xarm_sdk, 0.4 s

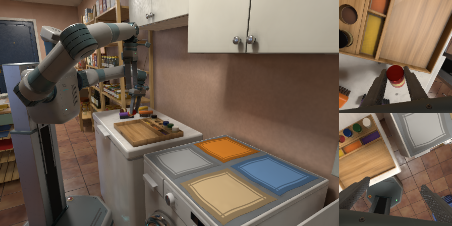R 513 -95 347, 0 0 -100, 0 -100 0, 128. L 425 291 97, -22 -5 -97, -49 -86 15, 41. Base. Camera 771 -1190 505, -6 96 -27, 100 6 0
right.set_servo_cartesian([513.3, -94.6, 347.4, 179.9, 0.1, 0.0])
right.set_gripper_position(850)
left.set_servo_cartesian([424.9, 291.5, 97.4, 171.3, 9.5, -31.1])
left.set_gripper_position(274)
base.move(0.0, 0.0, 0.0)

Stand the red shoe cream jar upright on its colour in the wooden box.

right.set_servo_cartesian([513.3, -94.7, 347.4, 180.0, 0.1, 0.0])
left.set_servo_cartesian([490.4, 276.4, 103.7, 170.3, -9.9, -34.5])
left.set_gripper_position(249)
base.move(0.1, 0.0, 0.0)
